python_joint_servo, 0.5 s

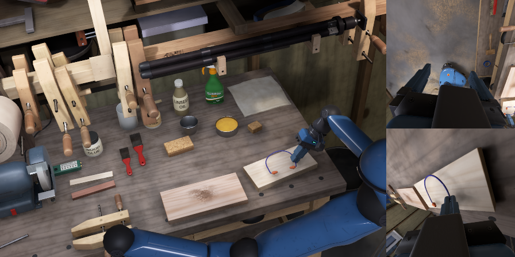R joints 33 -1 95 34 -86 19, 466 -322 53, 41 40 -82, -67 -49 -56, 3. L joints 29 49 65 0 -114 0, 609 504 272, 0 0 -100, 48 -88 0, 94. Torso joints 830. Camera 21 1010 1536, 41 -61 -68, -87 -49 -8
right.servo_j([0.584, -0.009, 1.650, 0.589, -1.507, 0.336])
right.gripper.move(0.003)
left.servo_j([0.500, 0.851, 1.131, -0.001, -1.985, -0.005])
left.gripper.move(0.094)
torso.move(0.830)

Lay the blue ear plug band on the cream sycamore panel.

right.servo_j([0.583, -0.011, 1.634, 0.590, -1.488, 0.333])
right.gripper.move(0.015)
